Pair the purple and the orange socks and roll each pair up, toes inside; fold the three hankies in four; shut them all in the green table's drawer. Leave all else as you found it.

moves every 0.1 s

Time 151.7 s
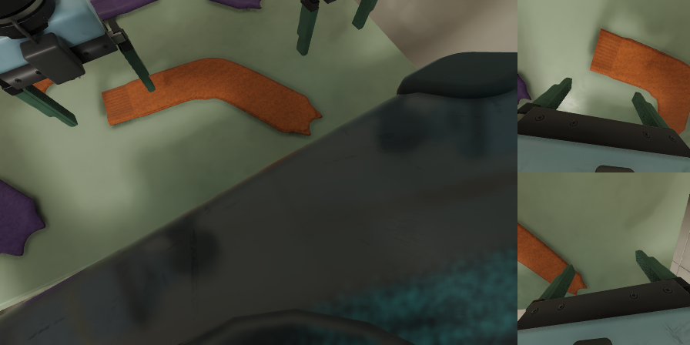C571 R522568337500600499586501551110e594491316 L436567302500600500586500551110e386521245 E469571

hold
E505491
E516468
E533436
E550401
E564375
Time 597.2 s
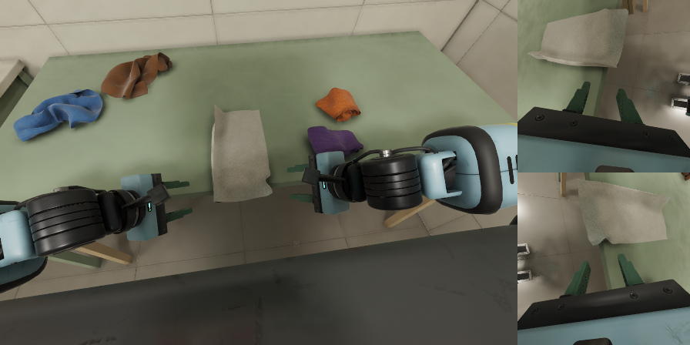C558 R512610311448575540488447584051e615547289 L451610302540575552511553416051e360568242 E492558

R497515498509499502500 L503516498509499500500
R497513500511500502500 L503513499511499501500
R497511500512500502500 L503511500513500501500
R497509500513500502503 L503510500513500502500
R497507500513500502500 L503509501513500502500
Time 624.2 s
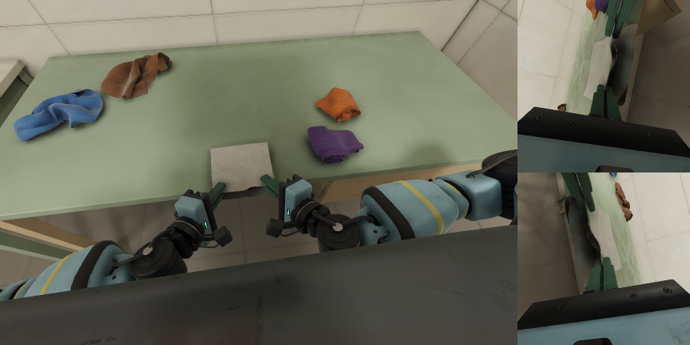C558 R496613316442534574494408538002e599574292 L470614312534534588505593463003e378595241 E492558

hold
R500500500
R500500500500500500507 L499500500500500500507
hold
R500500500500500500515 L500499500500500499511
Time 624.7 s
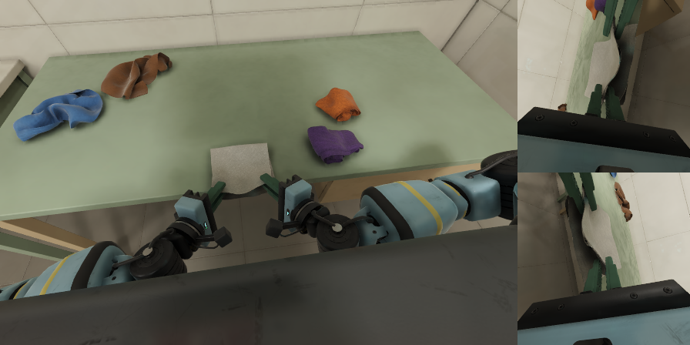C558 R495614316442534574494407537009e599574292 L470614312534534588505593463009e378595241 E492558

R500500499
R500500499501500501500 L500500499500501499500
R501500497 L499500496501501500500
R503500495501500500503 L498500493
R506500491501500500500 L497500489501500500500
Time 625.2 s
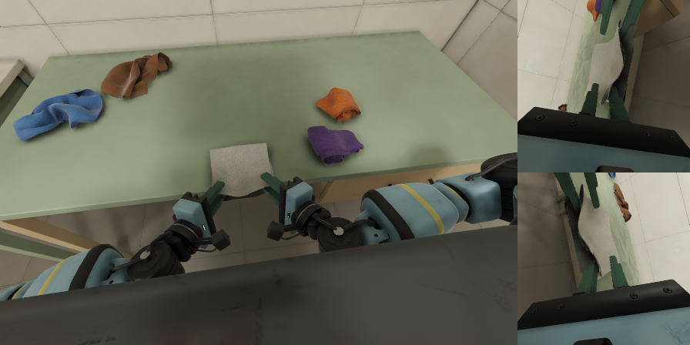C558 R496613314442532575495407536023e600575291 L470613310535532588505593463020e377595239 E492558

R508501487502500500500 L496500486502500500504
R510500486 L495500484502500500500
R510499487501500501504 L494500485502500500503
R512501489498500500500 L491501486498500500500
R515502489494500499503e514491494 L489501486494500499503
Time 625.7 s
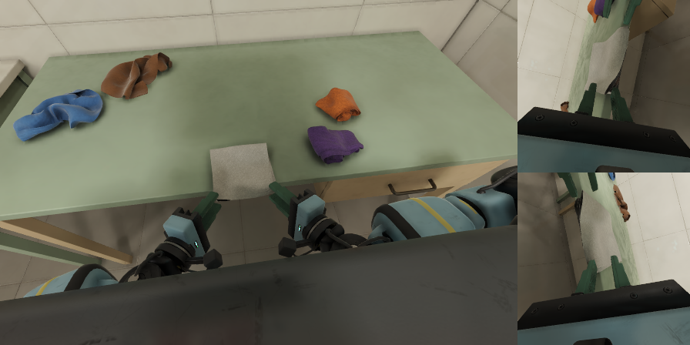C558 R500614308442531575495406535027e605576286 L467614303535530589505594466027e373595233 E492558

R516501492492500499500 L487501488491500499500
R517501494491500499500 L485502489491500499500
R515502497489499498500 L486501493490500499500
R513502501487499498500 L488501496487500498500
R510502504487500498500 L490501500486500498500
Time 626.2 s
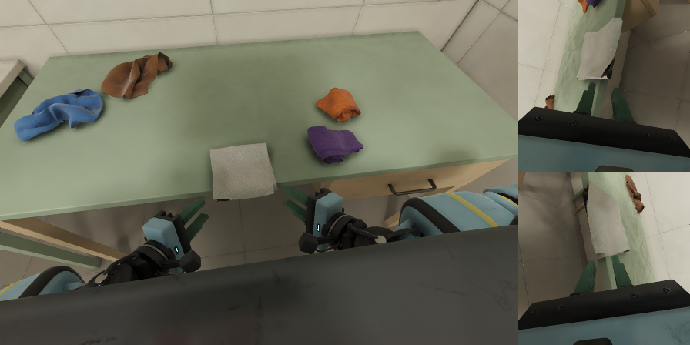C558 R510614305443547567493415552030e614567283 L459614298536546581508585448030e366586231 E492558

R509502505486500498504 L491501502486500498504e490480511
R508501505486500498500 L492501503486500498500
R508499505486500497505 L491500503486500498500
R507499505486499497500e504476504 L491499504486500498500
R506499505486499498506e503475504 L491498505486501498500
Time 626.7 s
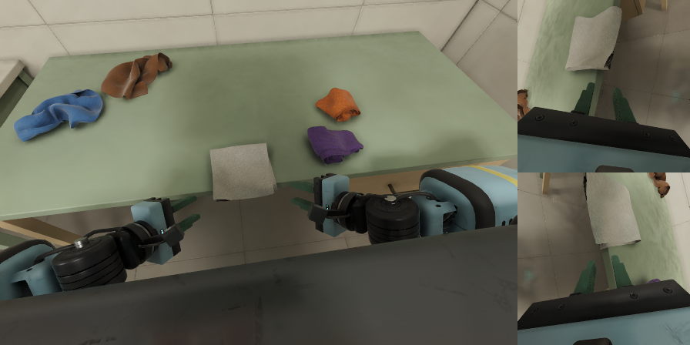C558 R514614308445564553490432572035e618556284 L454614299538564567511568428034e361576236 E492558

R506497506486501497500 L492496504486500499500
R506493507487501495500 L491493505486499501503
R505490506487501494500 L490490505486499502500
R505486507487502494503 L490486506486499501500
R504483508487502495500 L490482506486498501500
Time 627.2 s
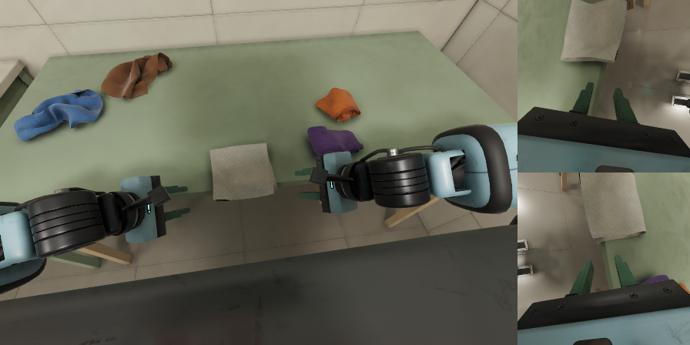C558 R517610312451579537487452587039e617543287 L449610302537579549512548413037e359567243 E492558

R504481508487501495500 L490480507486498501503
R505480509486501494500 L490479508486499501500
R505479511486502494503 L490478510486499502500
R505479512487502494500e491476506 L489479511486499502500e503492513
R506480514488501494500 L488480512487499503503e506485518
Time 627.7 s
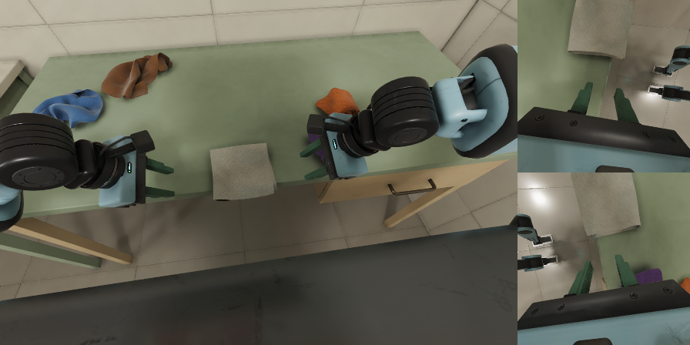C558 R519600317459589520487473595042e613529290 L444599306534589530513527405040e361559251 E492558

R507479516489500493500 L487480514487499504500
R509480518489501492503 L486480517488499504500
R509478521489501493500 L486478519488500504500
R509478523489501493500 L485479520488500504500
R507484516492501495500 L490485514491499503500
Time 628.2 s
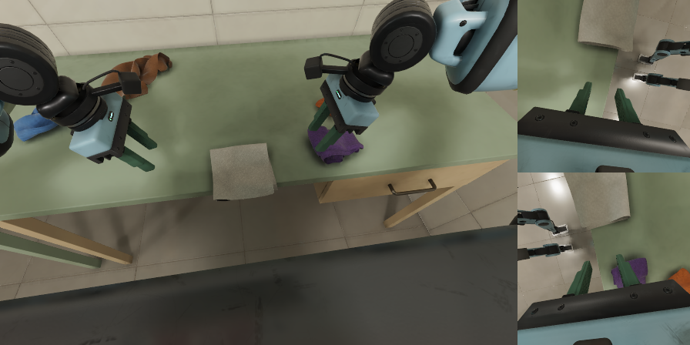C558 R524587329472596499486497599045e607522294 L436587316527596507513503401043e366551262 E492558

R503493507e494494503 L496493506496499501503
Re499497500
hold
hold
hold
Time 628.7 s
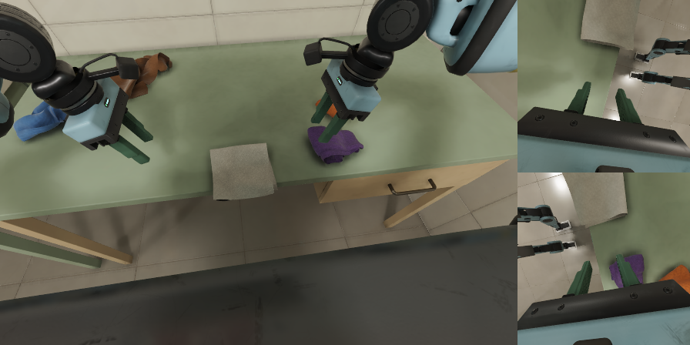C558 R524585330474597497486500599045e605521295 L435585318526596504514500401046e367550264 E492558

hold
B501503500
B502508500
B504513500
B505517500
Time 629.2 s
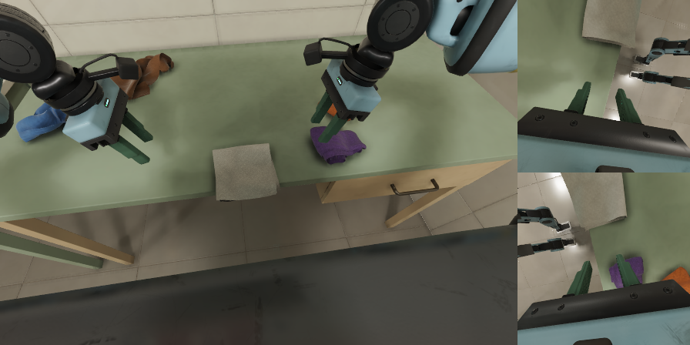C558 R524585330474596497486500599045e605521295 L435585318526596504514500401046e367550264 E492558

B506521500
B508525500
B509528500
L498501501 B509531499
B510534499
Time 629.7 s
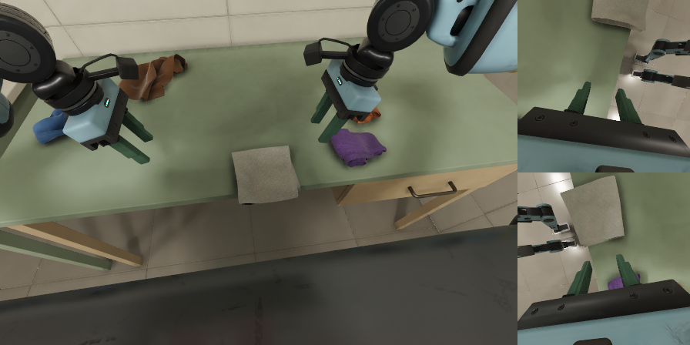C558 R524585330474597497486500599045e605521295 L435585318526596504514500401046e367550263 E492558

B510536500
B511538500
B511538500
B511538499
B511537500
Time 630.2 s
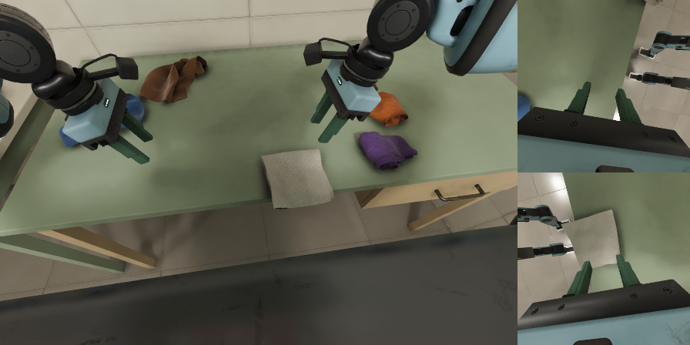C558 R524585330474597497486500599045e605521295 L435585318526596504514500401046e367550263 E492558

B511536500
B510534500
B509532499
B508529499
B508526500
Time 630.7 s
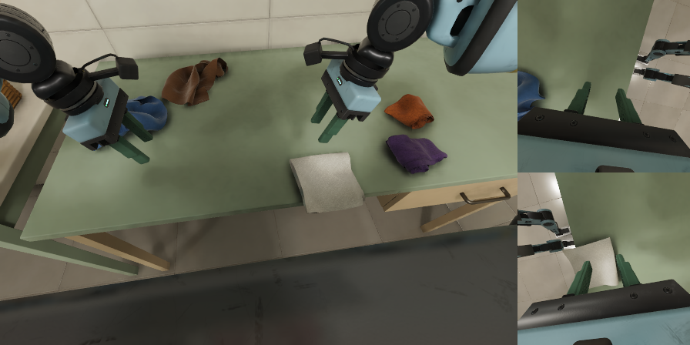C558 R524585330474597497486500599045e605521295 L435585318526596504514500401046e367550263 E492558

B507522500
L501500500 B505518500
B504513500
B503509500
hold
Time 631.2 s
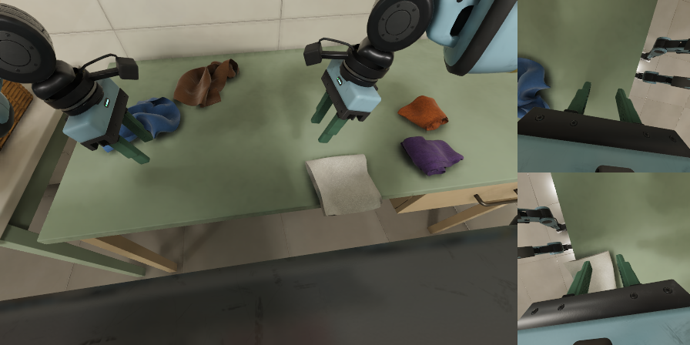C558 R525585330474597497486500599045e605521295 L435585318526596504514500401046e367550264 E492558

hold
hold
hold
hold
L498502503501493499497
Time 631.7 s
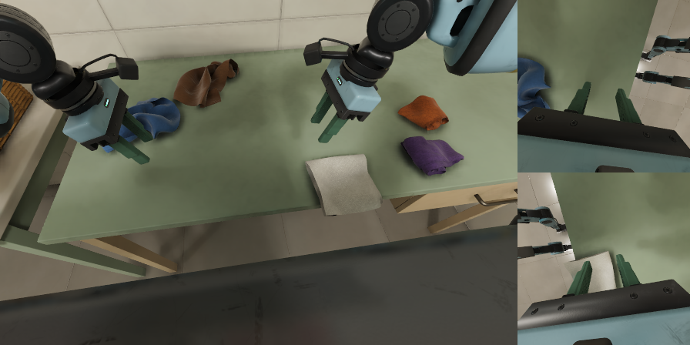C558 R524585330474597497486500599045e605521295 L435585318526596504514500401046e367550263 E492558

L496504506502486498500
L495504508502483498500
L495504508503482498500
L495505508503482499500
L495506509502483499500
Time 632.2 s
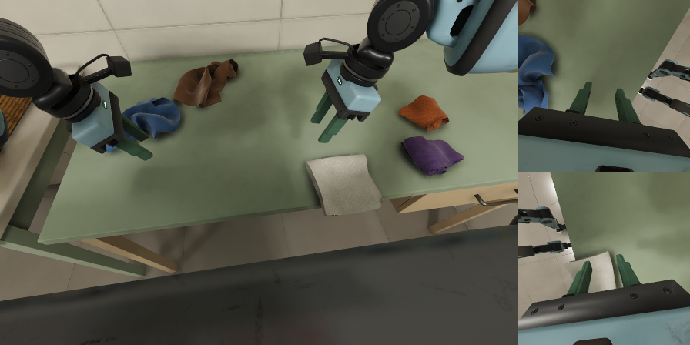C558 R524585330474597497486500599045e605521295 L432588321526595516543503410043e365552260 E492558

L495506509502483498500
L494506510503483498500
L494505510503483498500
L494506510502483498497
L494506510502483498500
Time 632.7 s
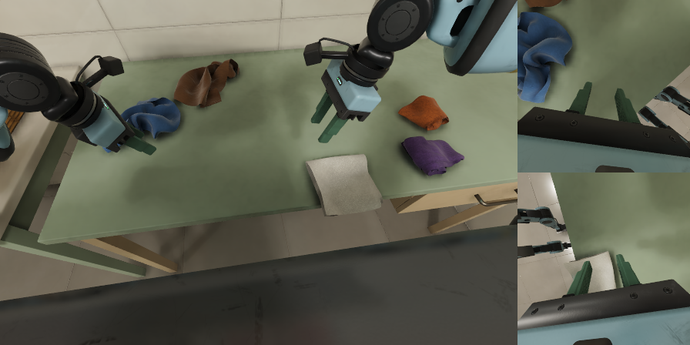C558 R524585330474597497486500599045e605521295 L429591327522593528569505428042e364554258 E492558

L493506510503482499500e499501498
L493507510503482499500e500501499
L494507511503483498500e501503500
L494508511502484498500
L493507511502484498500
